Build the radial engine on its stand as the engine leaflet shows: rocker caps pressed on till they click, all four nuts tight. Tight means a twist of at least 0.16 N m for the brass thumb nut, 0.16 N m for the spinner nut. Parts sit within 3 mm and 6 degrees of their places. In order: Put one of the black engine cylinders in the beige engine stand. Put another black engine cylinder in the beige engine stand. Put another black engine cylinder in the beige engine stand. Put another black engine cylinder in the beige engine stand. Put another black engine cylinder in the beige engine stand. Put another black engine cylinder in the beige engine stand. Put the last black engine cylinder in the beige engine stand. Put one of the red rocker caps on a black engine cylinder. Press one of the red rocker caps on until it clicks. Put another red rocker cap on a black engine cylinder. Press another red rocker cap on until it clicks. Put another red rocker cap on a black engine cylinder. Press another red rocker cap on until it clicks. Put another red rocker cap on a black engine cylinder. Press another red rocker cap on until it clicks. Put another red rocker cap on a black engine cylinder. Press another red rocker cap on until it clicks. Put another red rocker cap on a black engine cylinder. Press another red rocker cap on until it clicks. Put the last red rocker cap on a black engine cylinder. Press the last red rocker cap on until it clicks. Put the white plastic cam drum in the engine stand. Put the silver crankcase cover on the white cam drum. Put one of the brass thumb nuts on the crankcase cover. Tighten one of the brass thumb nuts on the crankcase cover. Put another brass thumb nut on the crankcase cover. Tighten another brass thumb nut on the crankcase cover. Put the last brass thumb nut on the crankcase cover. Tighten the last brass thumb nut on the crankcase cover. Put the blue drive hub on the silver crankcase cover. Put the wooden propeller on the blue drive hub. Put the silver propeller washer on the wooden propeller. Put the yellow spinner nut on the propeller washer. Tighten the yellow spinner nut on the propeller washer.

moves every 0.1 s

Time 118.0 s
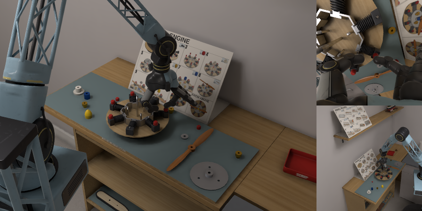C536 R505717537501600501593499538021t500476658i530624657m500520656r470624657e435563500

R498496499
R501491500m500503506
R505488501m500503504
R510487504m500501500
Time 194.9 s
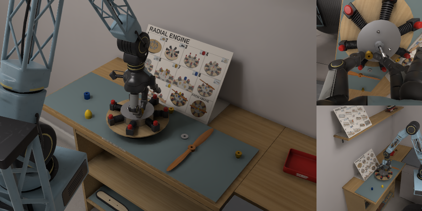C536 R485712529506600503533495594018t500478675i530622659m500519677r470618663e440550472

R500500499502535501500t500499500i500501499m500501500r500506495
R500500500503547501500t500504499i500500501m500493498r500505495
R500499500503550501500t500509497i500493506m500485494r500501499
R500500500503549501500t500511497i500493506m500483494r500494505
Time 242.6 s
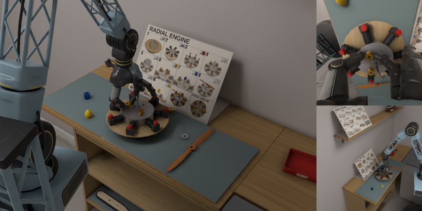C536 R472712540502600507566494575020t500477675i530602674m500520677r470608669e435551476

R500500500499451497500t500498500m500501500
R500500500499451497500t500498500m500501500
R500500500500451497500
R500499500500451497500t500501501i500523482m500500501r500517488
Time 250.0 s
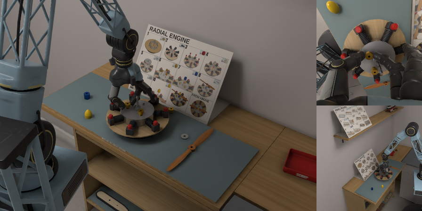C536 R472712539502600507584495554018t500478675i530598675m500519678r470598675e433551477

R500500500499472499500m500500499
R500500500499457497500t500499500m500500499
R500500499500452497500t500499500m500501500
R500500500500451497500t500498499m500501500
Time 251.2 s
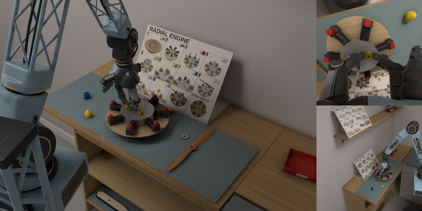C536 R472712540501600507442495581016t500478675i530614666m500517676r470615665e444551470

R500499500500542503500i500493504m500487495r500492505
R500499500501549503500i500492505r500492505
R500499500501550503500t500508498i500492505m500487496r500492505
R500500499501549503500i500492505m500488496r500492505
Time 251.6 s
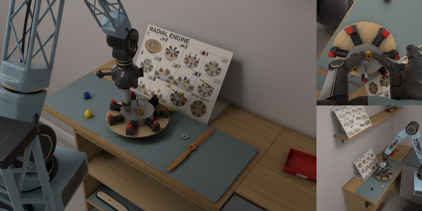C536 R472712540501600507504493600016t500478675i530604672m500517677r470606671e440551473

R500500500500549503500i500494503
R499500500500549503500t500507498m500489496
R499500500501548503500t500505499m500491497
R499500500501543503500t500503499i500499500m500494498
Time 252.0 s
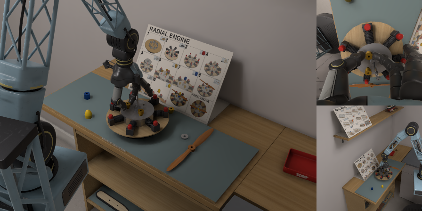C536 R473712540501600507569494572017t500478675i530598675m500518677r470600675e434551476

R499500500501526502500t500501500i500501500m500498500r500501500
R499500500500504500500t500500499m500499500
R500500500499478499500t500499500m500500499
R500500500499459497500t500499500m500500499r500499500
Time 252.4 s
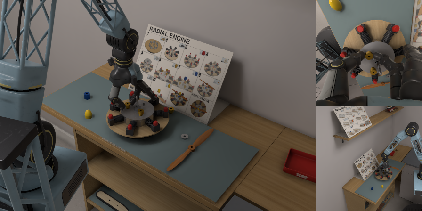C536 R472712540501600507576495564019t500477675i530599675m500519678r470601674e434551476

R500500500500451497500t500498500m500500499
R499500499500450497500t500498500m500502500
R500500499499451497500t500498500
R500500500499451497500t500499500
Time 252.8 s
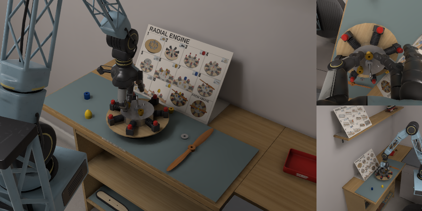C536 R472712539501600507514493599023t500475675i530599675m500521677r470600675e439551473

R500500500499451497500t500502501i500526482m500499501r500525482
R501500500500451497500t500503499i500525483m500496499r500524483
R501500500500455497500t500501500i500520485m500500501r500519485
R500500500500473498500t500502499m500497499r500507494
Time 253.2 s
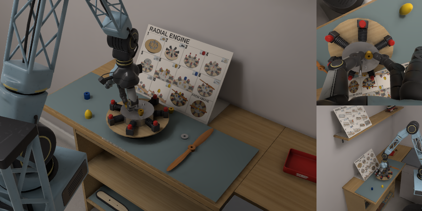C536 R473712539501600507446495584021t500476675i530622659m500520678r470622659e444551470

R499500500500494500500t500507498i500499500m500490497r500497502
R499500500500520501500t500511496i500495504m500483493r500493506
R500500500500540503500i500492506m500485494
R500499500501549503500t500509497i500494505m500486495r500492506
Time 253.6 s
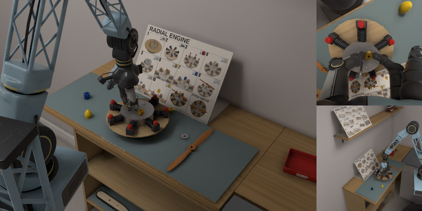C536 R472712539501600507465494593016t500478675i530614666m500518677r470618662e443551471

R500499500501549503500t500508498i500496503m500488496r500492506
R500499500501549503500i500498501m500489496r500492505
R500499500500549504500t500507498m500489496r500492505
R499499500500549504500t500505498i500498501m500492497r500492505
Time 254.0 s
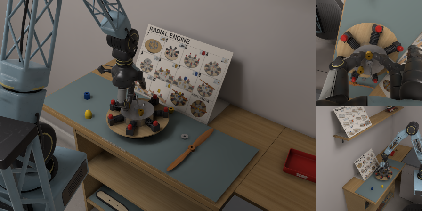C536 R473712539501600507536493593016t500478675i530609670m500518677r470609669e438551474

R499500500501548503500t500504499i500495503m500493498r500492505
R499500500501546502500t500503499i500495503m500494498r500492505
R499499500500530502500m500495498r500494503
R500500500500512501500t500503499i500499500m500495498r500498501
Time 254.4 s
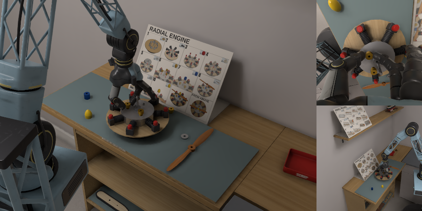C536 R472712539501600507583495555018t500478675i530604672m500519678r470599674e433551477

R500500500t500502499r500502499
Rr500504498
Ri500499500r500502499
R500500500500499500500t500501500i500499500m500498500r500499500
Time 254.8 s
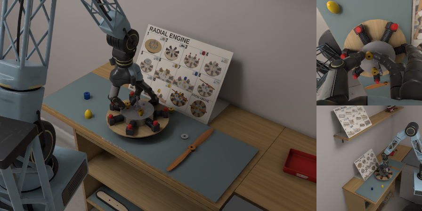C536 R472712540501600507584495553018t500478675i530603672m500519677r470601673e433551477

R500500500500496500500t500500501m500501500r500498501
R500500500500481499500t500499500i500501500r500498501
R500500500499462497500t500499500m500501500
R500500500499452496500t500499500m500501500
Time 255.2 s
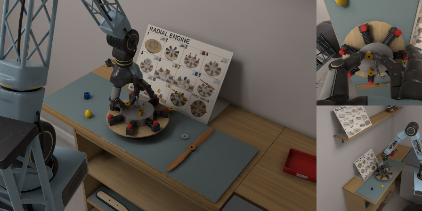C536 R472712539501600507566494575020t500477676i530604672m500520678r470599674e435551476

R500500500499451497500t500498500m500502500
R500500500500452497500
R500500500500452497500
R500499500499451497500t500502500i500521485m500498500r500526482
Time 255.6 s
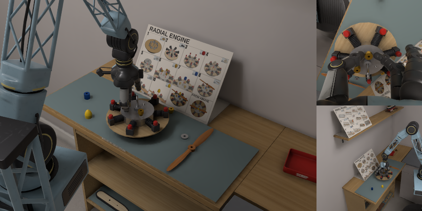C536 R472712540501600507500493600024t500475676i530604672m500522678r470599674e440551473

R500499500499451497500t500503499i500520485m500496499r500525483
R500500500499453497500t500501500i500516487m500500501r500520485
R500500500500469498500t500502499m500497499r500506495
R500500500t500508498i500501499m500489497r500497503
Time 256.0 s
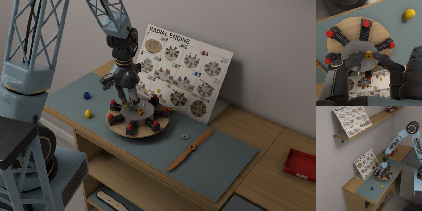C536 R472712540501600507441495580021t500476676i530619662m500520678r470624658e444551470

R500500500500515501500t500512496i500498502m500482493r500492506
R500500500500537503500i500494504m500485494
R500500500501548503500t500509497i500493505m500487495r500492506
R500500500501549503500t500507498i500494504m500490497r500492505
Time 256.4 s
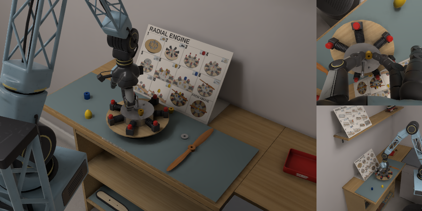C536 R472712540501600507479493597016t500478675i530613666m500517677r470615664e442551472

R500500500501549503500t500506499i500492505m500492498r500492505
R500500500500549503500t500505499i500492505m500493498r500492505
R499500500500549503500t500504499i500493504m500495498r500492505
R499500500501548503500t500502499m500496498
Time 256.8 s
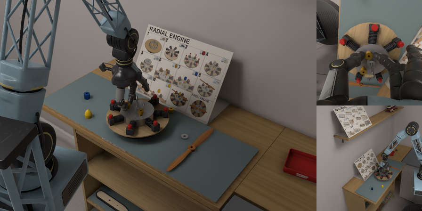C536 R473712539501600507549494587017t500478676i530605672m500518678r470605671e436551475

R499500500501548503500i500499500m500498499r500498501
R499500500501534503500t500501500i500501499m500499500r500501499
Rt500500501i500502499m500499500r500503498
R500500500500487499500t500499500m500499500
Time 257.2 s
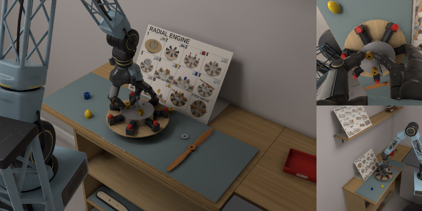C536 R472712540501600507584495554019t500477676i530604672m500520678r470604671e433551476

R500500500499465497500t500499500m500500499
R500500500499453497500t500499500
R501500500499451497500t500498500m500502500
R500500499500451497500t500496499m500502500
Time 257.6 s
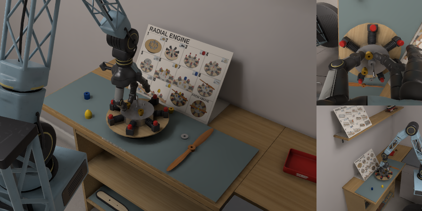C536 R472712540501600507547494588021t500476676i530605671m500521678r470605671e437551474

R500500500500451497500m500502500
R500500500499451497500t500501500i500520485m500500501r500520486
R501500500499452497500t500502500i500519486m500497500r500519487
R500500500500452497500t500509498i500511492m500486496r500510493
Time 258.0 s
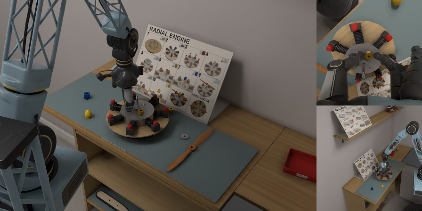C536 R472712540501600507467494594024t500475675i530619662m500522678r470620661e442551472

R500500500500464497500t500501500i500506495m500498500r500504496
Rt500501500i500503498m500498500
R500500500500510501500t500505499i500497502m500491497r500498501
R500500499500533503500t500510496i500493506m500483493r500492506
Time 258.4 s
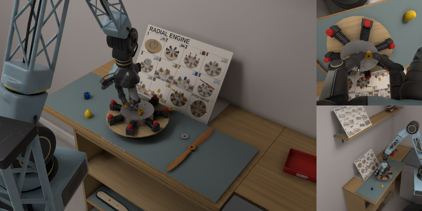C536 R472712540501600507444495583018t500477675i530623658m500518678r470623658e444551470

R500500499500546503500t500508497i500490508m500487495
R500500500501550503500t500506498i500493505m500488496r500492506
R500499500501550503500t500505499i500495503m500490497r500492505
R499499500501549503500i500498501r500492505
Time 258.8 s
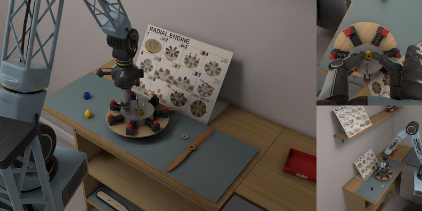C536 R473712539501600507512493599017t500478675i530607671m500518678r470612666e439551473

R499500500501548503500t500504499i500501499m500491497r500492505
R499500500501548503500t500504499m500493497r500493504
R499500500500549504500t500502499i500506496m500495498r500494504
R499500500500538503500t500502500i500508494
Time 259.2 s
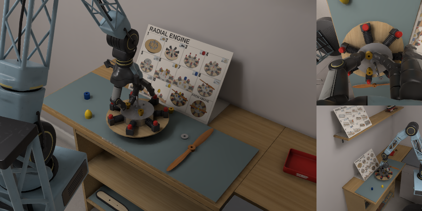C536 R473712539501600507574495567018t500477675i530603673m500518678r470604671e434551476

R499500500500519501500i500510493m500495499r500501500
Rm500494498r500503499
Ri500508494m500495498
Rt500501499i500507495m500496498r500503498
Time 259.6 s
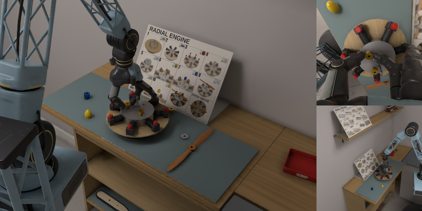C536 R473712539501600507585495553018t500477676i530608670m500519678r470606671e433551477

Rt500501500i500503498m500498500r500500499
R499500500500498500500t500500501i500499500m500500501r500499501
R500500500500487499500t500499500
R500500500500469498500m500500499
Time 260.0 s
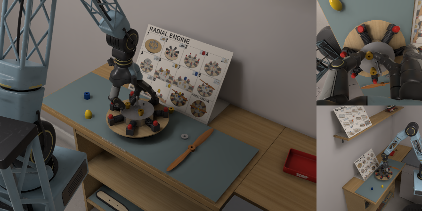C536 R472712539501600507577495564020t500477676i530603673m500520679r470606671e433551477

R500500500500456497500t500498499m500501499
R500500500499451497500t500498500r500499500
R500500500499451497500t500497500m500503500
R501500500499451497500t500498500
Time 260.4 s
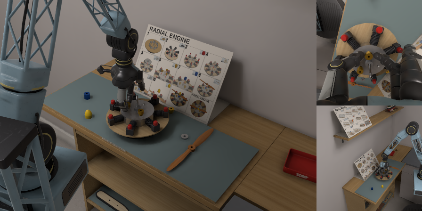C536 R472712540501600507515493599024t500475676i530602674m500522678r470604672e438551474

R501500499500452497500t500500501i500515490m500499500r500521485
R500499500500452497500t500501500i500523483m500499500
R500500500499451497500t500506498i500519485m500490497r500513490
R500500500499461497500t500502500i500512490m500498500r500505496
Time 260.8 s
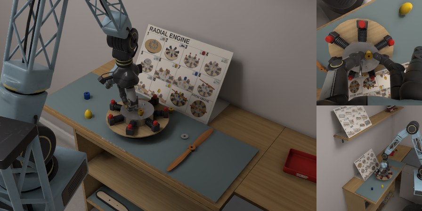C536 R472712539501600507447495585019t500476675i530621660m500519677r470622659e443551471

R500500500500480499500t500504499i500504496m500495498r500501499
R500500500500505500500t500508498i500495504m500488496r500495504
R500500500500529502500t500511496i500493506m500483493r500493506
R500500500501544503500t500508497i500492506m500486495r500492506
